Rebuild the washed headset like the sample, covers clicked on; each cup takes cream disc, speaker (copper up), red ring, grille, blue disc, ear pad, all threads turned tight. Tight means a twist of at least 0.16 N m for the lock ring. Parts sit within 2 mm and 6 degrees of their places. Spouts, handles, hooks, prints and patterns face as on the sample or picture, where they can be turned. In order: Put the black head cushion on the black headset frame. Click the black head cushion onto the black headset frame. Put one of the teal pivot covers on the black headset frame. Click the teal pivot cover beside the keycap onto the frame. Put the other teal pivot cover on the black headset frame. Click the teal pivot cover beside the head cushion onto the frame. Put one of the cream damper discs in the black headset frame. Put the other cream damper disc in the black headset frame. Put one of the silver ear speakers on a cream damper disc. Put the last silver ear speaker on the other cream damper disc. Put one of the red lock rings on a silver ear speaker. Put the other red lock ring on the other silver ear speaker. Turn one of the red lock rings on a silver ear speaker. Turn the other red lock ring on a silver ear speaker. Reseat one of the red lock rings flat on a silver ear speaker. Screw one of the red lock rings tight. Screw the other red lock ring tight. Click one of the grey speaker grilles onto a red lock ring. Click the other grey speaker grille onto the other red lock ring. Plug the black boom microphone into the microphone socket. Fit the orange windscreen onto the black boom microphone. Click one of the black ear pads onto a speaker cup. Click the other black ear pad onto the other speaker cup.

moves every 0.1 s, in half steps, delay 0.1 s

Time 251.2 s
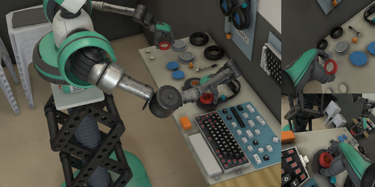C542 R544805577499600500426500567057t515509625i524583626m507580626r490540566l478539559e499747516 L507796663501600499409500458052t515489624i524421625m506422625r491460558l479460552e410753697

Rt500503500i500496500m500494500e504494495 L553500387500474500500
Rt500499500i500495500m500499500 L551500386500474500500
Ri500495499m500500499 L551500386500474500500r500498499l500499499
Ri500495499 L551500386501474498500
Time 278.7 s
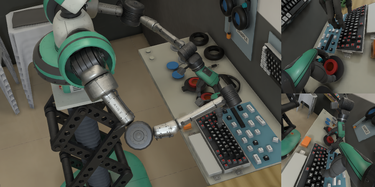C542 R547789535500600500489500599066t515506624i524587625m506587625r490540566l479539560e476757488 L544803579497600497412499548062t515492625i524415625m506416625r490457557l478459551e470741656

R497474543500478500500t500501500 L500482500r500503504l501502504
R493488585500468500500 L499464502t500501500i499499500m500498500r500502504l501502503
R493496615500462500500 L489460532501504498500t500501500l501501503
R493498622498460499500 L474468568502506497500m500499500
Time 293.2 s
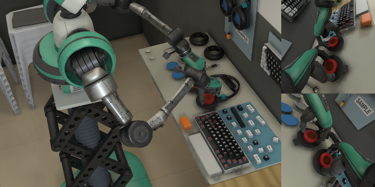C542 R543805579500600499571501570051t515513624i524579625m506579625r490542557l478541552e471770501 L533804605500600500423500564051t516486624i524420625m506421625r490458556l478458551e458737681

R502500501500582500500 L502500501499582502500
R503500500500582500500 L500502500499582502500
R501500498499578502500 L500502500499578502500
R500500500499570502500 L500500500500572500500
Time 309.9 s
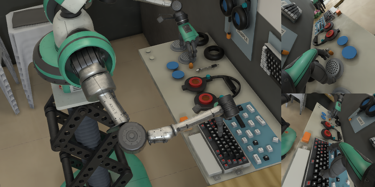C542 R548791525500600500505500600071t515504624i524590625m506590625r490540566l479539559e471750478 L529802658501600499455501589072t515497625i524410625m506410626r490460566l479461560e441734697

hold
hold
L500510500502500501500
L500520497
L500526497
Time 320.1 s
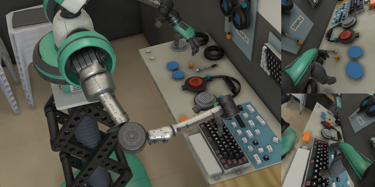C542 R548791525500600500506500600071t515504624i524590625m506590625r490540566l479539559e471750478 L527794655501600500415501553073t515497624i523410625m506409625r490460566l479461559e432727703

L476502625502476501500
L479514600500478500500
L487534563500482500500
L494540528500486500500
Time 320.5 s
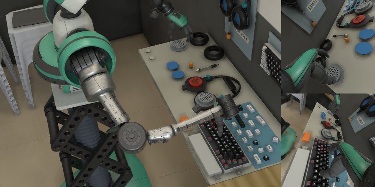C542 R548791525500600500506500600071t515504624i524590625m506590625r490540566l479539559e471750478 L521796682501600500407501536073t515497624i523410625m506409625r490460566l479461559e420725707

L498528509
L500512500
hold
hold
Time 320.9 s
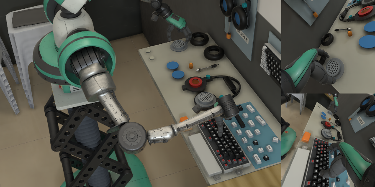C542 R548791525500600500506500600071t515504624i524590625m506590625r490540566l479539559e471750478 L521802684501600500405501532073t515497624i523410625m506409625r490460566l479461559e420726707

hold
hold
L501510498
L502520497500498503500
L500526497
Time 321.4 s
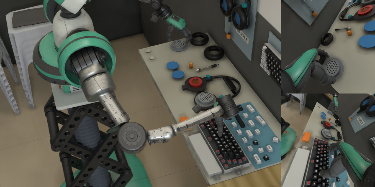C542 R548791525500600500506500600071t515504624i524590625m506590625r490540566l479539559e471750478 L521803684501600500405501532073t515497624i523410625m506409625r490460566l479461559e420726707

L500524500500500500500t500497500i500504500m501503500
L500516500t500494500i500506500m501505500
L500508500i500506500
Lt500495500i500506500m500505500
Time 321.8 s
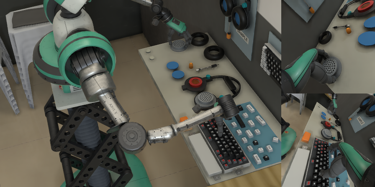C542 R548791525500600500506500600071t515504624i524590625m506590625r490540566l479539559e471750478 L521807684500600500405500531065t515494624i523415625m507413625r490460566l479461559e422728706

Lt500499500i500501500m500505500
Lm500505500
Lt500495500i500502500m500501500
Lt501487500i500506500m500503500r500499498l500500498
Lt501481499i500509500m499506499r500500497l501500497
Lt501481499i499509500m499508499r500500497
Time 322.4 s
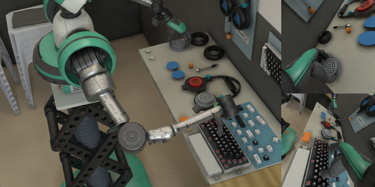C542 R548791525500600500506500600071t515504624i524590625m506590625r490540566l479539559e471750478 L521807684500600500405500531060t515492624i524417625m507416625r490460565l478461558e422728706

Li499510499m500509498r500500497l501499498
L500496500t501482498r500500497l501500498
L500480500m500509499r500500497l500500498
L500458497r500500497l500500498
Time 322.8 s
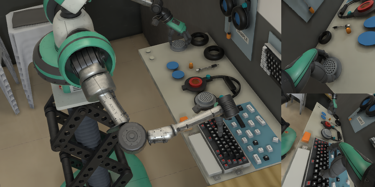C542 R548791525500600500506500600071t515504624i524590625m506590625r490540566l479539559e471750478 L521806684500600500405500531059t515491624i524417625m506416625r490460561l479460555e421727706

L504440478
L509434449r500499497l500499498
L515456414
L520482387e544502488
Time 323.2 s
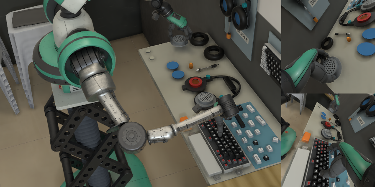C542 R548791525500600500506500600071t515504624i524590625m506590625r490540566l479539559e471750478 L523794674500600500405500531059t515491624i524417625m506416625r490459557l479459552e422725707

L522498371r499499499l500499499e557510481
L523500370e564514476
L521500370
L521500373r500499499
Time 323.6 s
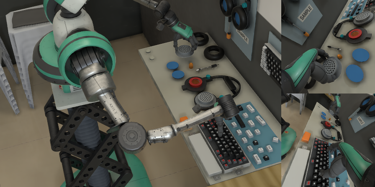C542 R548791525500600500506500600071t515504624i524590625m506590625r490540566l479539559e471750478 L527794651500600500405500531059t515491624i524417625m506416625r490458557l478459551e431727703

L522500371
L522500371
L522498371e574518438
L521502380e570514435
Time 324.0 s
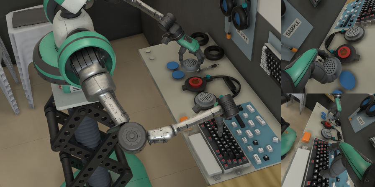C542 R548791525500600499506501600071t515504624i524590625m506590625r490540566l479539559e471750478 L531794624500600500405500531059t515491624i524417625m506416625r490458556l478458551e447732694

L514514408
L509524442
L502524474
L500518493498500499500
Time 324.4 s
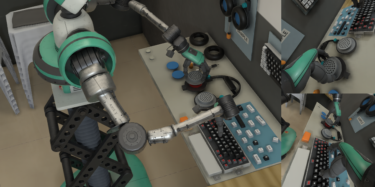C542 R548791525500600500506500600071t515504624i524590625m506590625r490540566l479539559e471750478 L534798606500600500405500531059t515491624i524417625m506416625r490458556l478458551e458736681

hold
hold
hold
hold
hold
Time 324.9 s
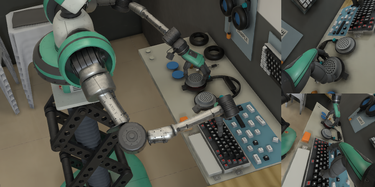C542 R548791525500600500506500600071t515504624i524590625m506590625r490540566l479539559e471750478 L534799606500600499405500531059t515491624i524417625m506416625r490458556l478458551e458737681

hold
L498504499
L500508497
L501510498
L500508500
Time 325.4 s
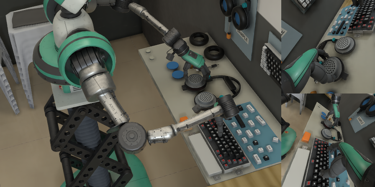C542 R548791525500600500506500600071t515504624i524590625m506590625r490540566l479539559e471750478 L534801606500600499405500531059t515491624i524417625m506416625r490458556l478458551e458738680

L500510500
L500510500
L500510500
L500508500t500481498m501508498r500499500
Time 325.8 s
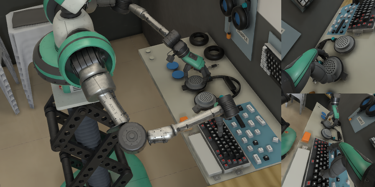C542 R548791525500600500506500600071t515504624i524590625m506590625r490540566l479539559e471750478 L534803606500600499405500531059t515491624i524417625m506416625r490458556l478458551e458739680

L500510500
L500498500
hold
L500500500
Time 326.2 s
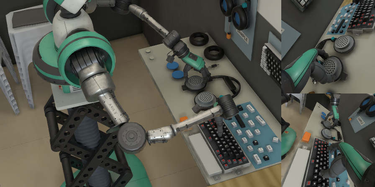C542 R548791525500600500506500600071t515504624i524590625m506590625r490540566l479539559e471750478 L534803606500600499405500531059t514491624i524418625m507416625r490457556l478458551e458739680

hold
hold
hold
L500502500
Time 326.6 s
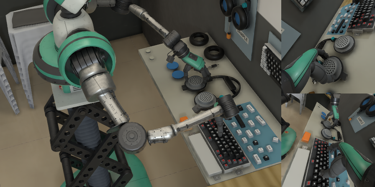C542 R548791525500600500506500600071t515504624i524590625m506590625r490540566l479539559e471750478 L534803606500600499405500531059t514491624i524418625m507416625r490457556l478458551e458739680

L499506502
L497510500
L497514500t502481498i498509499
L496518502
L496522502
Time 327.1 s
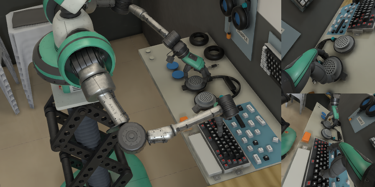C542 R548791525500600500506500600071t515504624i524590625m506590625r490540566l479539559e471750478 L534803606501600499405501531059t514491624i524418625m507416625r490457556l478458551e458739680

L496526502
L495530504
L493534502
L493538502
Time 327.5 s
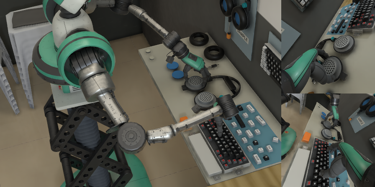C542 R548791525500600500506500600071t515504624i524590625m506590625r490540566l479539559e471750478 L534803606501600499405501532059t513491624i523417625m507416624r490457556l478458551e458740680

L492542504
L492548504
L492552504
L502502501
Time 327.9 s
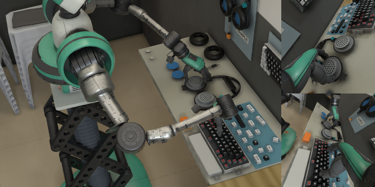C542 R547791525500600500506500600071t515504624i524590625m506590625r490540566l479539559e471750478 L534803605501600499405501531060t513491623i523418625m507417624r490457556l478458551e458740679

hold
hold
hold
hold
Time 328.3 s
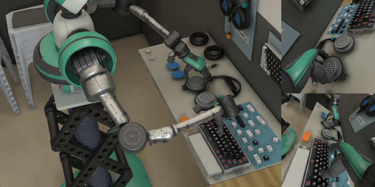C542 R548791525500600500506500600071t515504624i524590625m506590625r490540566l479539559e471750478 L534803606500600499405500532059t514491624i523417625m507416624r490457556l478458551e458740680

hold
L496500502t501484499i500508500m499507499
Lt500493500i500503500m500503500
Lt500501500i499500500m501500500
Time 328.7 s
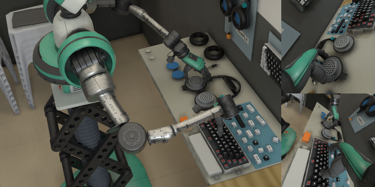C542 R548791525500600500506500600071t515504624i524590625m506590625r490540566l479539559e471750478 L534803606500600499405500531060t514491624i524417625m507416625r490457556l478458551e457740680

Li499499500m501499500
Lt500502500i500499500m500498500
Lt500502500i500498500m500498500
Lt500504500i500496500m500496500
Lm500496500
Lm500496500
L500492500m500497500
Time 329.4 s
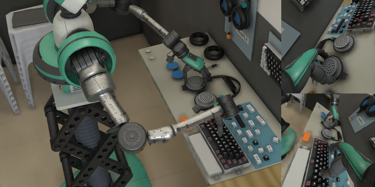C542 R548791525500600500506500600071t515504624i524590625m506590625r490540566l479539559e471750478 L534803606500600499405500531070t514496624i523411625m507411624r490457556l478458551e457740680

L500474500
L501462498m500501500r500501502l500501501
L501462498r500503504l501503503
L500470500t501499500r500502506l500502505
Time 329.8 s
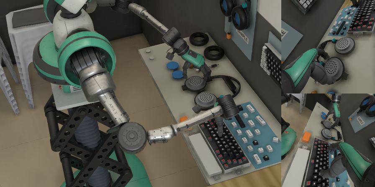C542 R548791525500600500506500600071t515504624i524590625m506590625r490540566l479539559e471750478 L534798606500600499405500531071t514496624i523411625m507410625r490458557l478459552e458738681

Lm499501500r500500504l500501503
Lm499501501r500500503l500500502
Lr500500502l501500502
Lr500500502
Lr500500502
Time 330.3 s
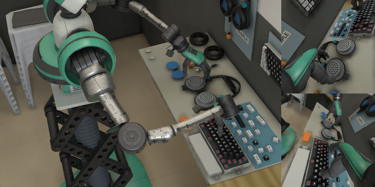C542 R548791525500600500506500600071t515504624i524590625m506590625r490540566l479539559e471750478 L534795606500600499405500531070t515496624i523411625m506411625r490459563l479461557e458737681

L500498500t500503501i498496501m499510498l500500502
Lt500509501i495489501m499531484r500501501
Lt500514499i493486499m499540464r500501501
Lt500513498i494489497m501532454r500500501
Li498495498m501514468
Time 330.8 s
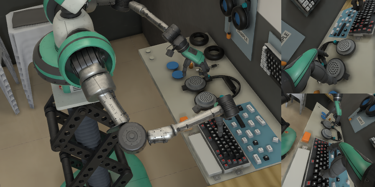C542 R548791525500600500506500600071t515504624i524590625m506590625r490540566l479539559e471750478 L534795606500600499405500531068t515507624i518398625m505449599r490460565l479461559e458737681

Li498497499m501504485
Li499499500m500501495
Lm500500498
L499498502t500493502i500503501
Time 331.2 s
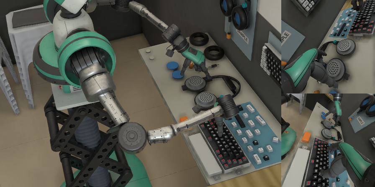C542 R548791525500600500506500600071t515504624i524590625m506590625r490540566l479539559e471750478 L534795606500600499405500531072t515512623i515394623m506457575r490460566l479461559e458737681

L495488506t500487502i500508502
L486478515t500485500i500511501
L462480544t500489497i500512500e466480545
L436492572t500491492i500512493
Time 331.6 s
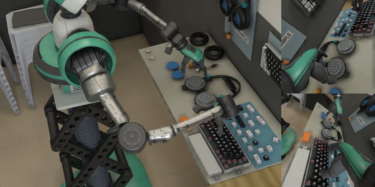C542 R548791525500600500506500600071t515504624i524590625m506590625r490540566l479539559e471750478 L532793608500600499405501531053t515498624i515404625m506456575r490460566l479461559e457736683

L425508586500500503500t500496494i500506496
L428522578t501497499i500503499
L453540552t500491499i500510497m500500498r500500498l500500499
L476554525t500500499i500502497m500500499r499500500l501500500
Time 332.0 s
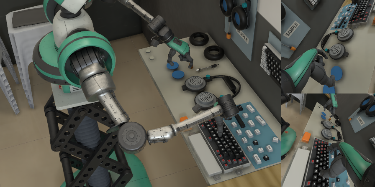C542 R548791526500600500506500600071t515504624i524590625m506590625r490540566l479539559e471750478 L518795624500600499405500531042t515492619i515413622m506456574r490460566l479461559e442733696

R501502498 L494544505t499502498m500500501r500500501l500500501
L499524502m500500501
L500508500
hold
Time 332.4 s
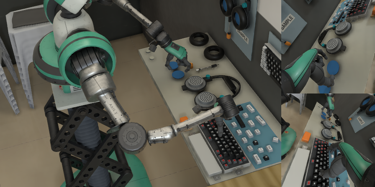C542 R548791525500600500506500600071t515504624i524590625m506590625r490540566l479539559e471750478 L516803626499600500405499531041t515492617i515415618m506456574r490460566l478461560e438736698

L500500500
hold
hold
hold
L500508500
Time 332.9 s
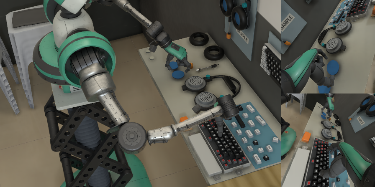C542 R548791525500600500506500600071t515504624i524590625m506590625r490540566l479539559e471750478 L516803626499600500405499531042t515492617i515415618m506456574r490460566l478461560e438736697

L497516500
L497522500
L500522500
L500516500
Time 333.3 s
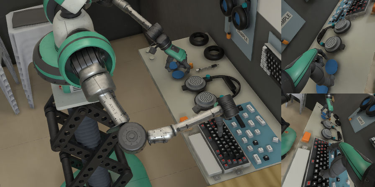C542 R548791525500600500506500600071t515504624i524590625m506590625r490540566l479539559e471750478 L516807626499600499405499531042t515492617i515415618m506456574r490460566l478461560e438738697

L500508500t500497496i500502496
L500506500t501495492i500504492e503496500
L500510500t501495492i500504492
L500512500t501496493i501504493
